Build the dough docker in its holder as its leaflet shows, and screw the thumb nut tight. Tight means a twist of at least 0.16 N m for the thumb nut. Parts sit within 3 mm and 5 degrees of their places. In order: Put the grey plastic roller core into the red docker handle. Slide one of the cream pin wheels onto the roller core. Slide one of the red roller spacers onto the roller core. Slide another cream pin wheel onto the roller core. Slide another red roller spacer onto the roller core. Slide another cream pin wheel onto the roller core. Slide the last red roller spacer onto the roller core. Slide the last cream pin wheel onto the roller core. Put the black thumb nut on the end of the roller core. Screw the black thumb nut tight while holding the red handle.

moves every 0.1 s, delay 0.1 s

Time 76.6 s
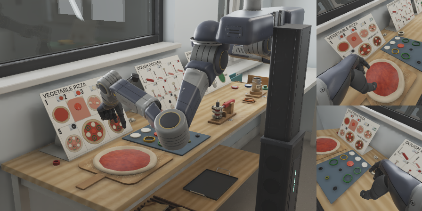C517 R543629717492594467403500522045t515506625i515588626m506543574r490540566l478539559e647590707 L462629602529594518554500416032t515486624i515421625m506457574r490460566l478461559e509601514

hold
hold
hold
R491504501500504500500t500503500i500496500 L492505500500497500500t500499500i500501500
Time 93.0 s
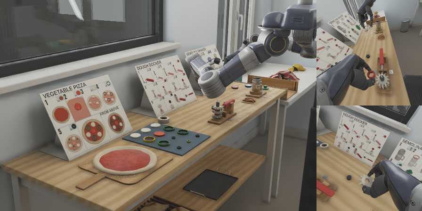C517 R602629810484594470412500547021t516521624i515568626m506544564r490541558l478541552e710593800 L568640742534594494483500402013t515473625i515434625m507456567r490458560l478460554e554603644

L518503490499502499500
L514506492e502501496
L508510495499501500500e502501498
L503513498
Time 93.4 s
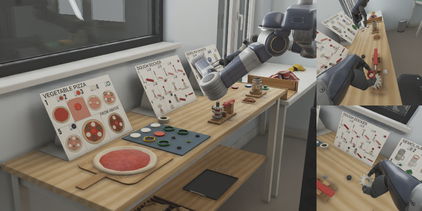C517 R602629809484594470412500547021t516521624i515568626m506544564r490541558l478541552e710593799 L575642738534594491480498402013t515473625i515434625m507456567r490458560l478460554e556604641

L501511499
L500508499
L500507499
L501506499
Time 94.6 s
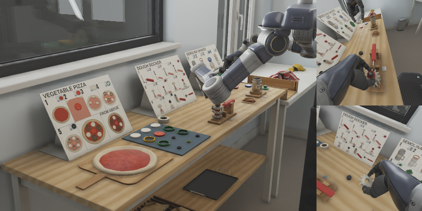C517 R602629810484594470412500547021t516521624i515568626m506544564r490541558l478541552e710593799 L575652738534593491480498402013t515473625i515434625m507456567r490458560l478460554e559608641

hold
hold
L501499499
R500500497 Lt500496499i500503500
R497501490500499500500 Lt500499500i500501500
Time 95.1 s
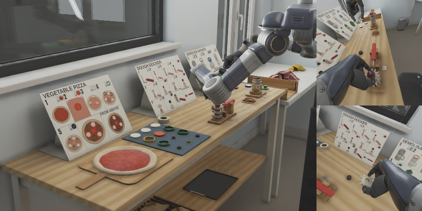C517 R602629810484594470412500547021t516521624i515568626m506544564r490541558l478541552e710593799 L575653738534593491480498402013t516473625i515434625m507456567r490458560l478460554e559608641

R493503480500498500500 Lt500501500i500499500
R489505469500498500500 Lt500502500i500498500
R486506462500497500500 L500497499t500503500i500497500
R484507457500497500500e483507504 L500489499t500504500i500496500
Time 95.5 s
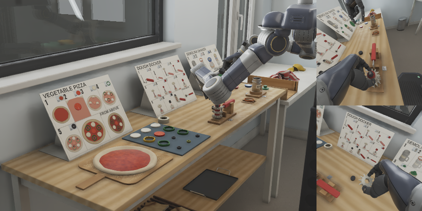C517 R599630802484594469411500545021t516521624i515568626m506544564r490541558l478541552e708595800 L575653738534593491480498402015t515475625i515433626m507456567r490458560l478460554e559608641

R483507455501497500500e480508504 L500479497500499500500t500511500i500489500m500500502r500501503l500500502
R483507455500496500500e477510503 L494471490500496500500m500501505r500501504l500500503
R484508455500496501500e475512501 L487468481500492500500m499500505r500501504e497488479
R484508454500496501500t501509499r500501499 L481474471501488500500m499500504r500501503l500500502e505492468
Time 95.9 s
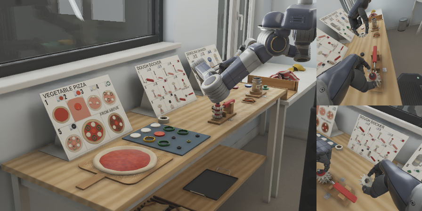C517 R591634783486594468409500541021t516521624i515568626m506544564r490541558l478541552e699599801 L574645737534594492482498402029t515484625i515423626m507456569r490459562l478460556e557606639

R483508454500496500500 L476484463501485500500m500500503r500500502e515497461
R484507456500497500500 L473489460500484500500m500500502r500500502e520500461
R486507460500497500500 L472491460500483500500l501501501e522500464
R489506469 L473491461500483500500e523499467
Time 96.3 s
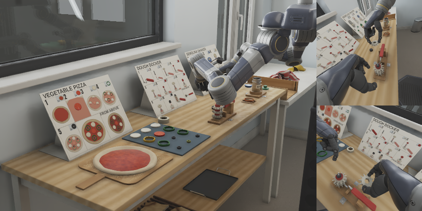C517 R583637763488594468406500535020t516521625i515568626m506544564r490542557l478541552e686605800 L563636723535594500504499400032t515486625i515421626m506457574r490459565l478460558e563604623

R492504477500498500500 L473491462500484501500e524498471
R495502483 L473490462500484501500l500501501e523497474
R497502488500499501500 L474490462500484500500e523497477
R498501492 L475491463500484500500l500500501e521497481
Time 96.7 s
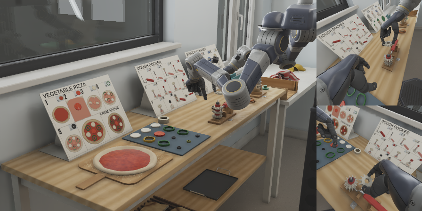C517 R579640752489594467405500533020t516521625i515568626m506544564r490542557l478541552e677608798 L550632706533594510529500404033t515486625i515421626m506456574r490460566l479461559e574603609

R499500494 L477492466500485500500e518497484
R499500496 L483493474500489500500
R500500498 L488495483500493501500
R500500499 L494498492499496501500
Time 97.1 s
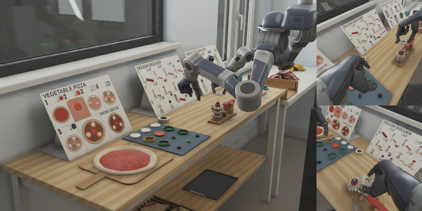C517 R578640749488594468405499532020t516521625i515568626m506544564r490542557l478541552e675609797 L540629692530594518549500413033t515486625i515421626m506456574r490460566l479461560e583602601

hold
L502499500
hold
R502499500500499500500
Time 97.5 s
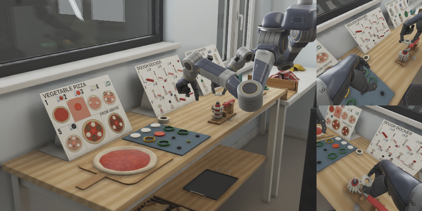C517 R577640749488594467405499532020t516521625i515568626m506544564r490542557l478541552e675609797 L538629690529594518553500415033t515486625i515421626m506456574r490460566l479461560e584602601

hold
hold
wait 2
R499500490502499499500
R496500480503498498500
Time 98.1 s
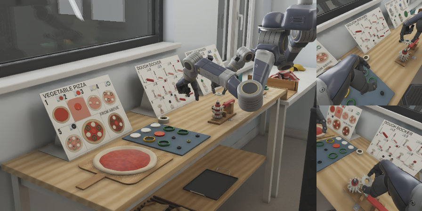C517 R577640749489594467405499531020t516521625i515568626m506544564r490542557l478541552e675609797 L538629690529594518552500415033t515486625i515421626m506456574r490460566l479461560e584602601

R495502476504497497500
R495504479504498498500
R498508488502499499500
R501512496
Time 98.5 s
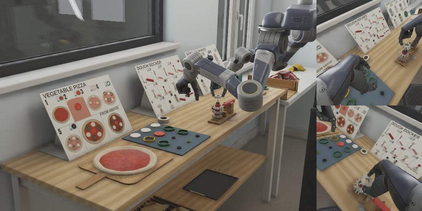C517 R575642739493596472404501528020t516521625i515568626m506544564r490542557l478541552e664610795 L538629690529594518552500415033t515486625i515421626m506456574r490460566l479461560e584602601

R502512500
R502510500
R501507500
R501506500e501499501
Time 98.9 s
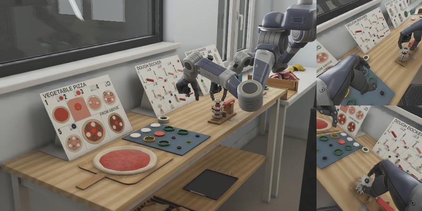C517 R575647739494596472404502528020t516521625i515568626m506544564r490542557l478541552e665612794 L538629690529594518552500415033t515486625i515421626m506456574r490460566l479461560e584602600

hold
hold
hold
R501502501
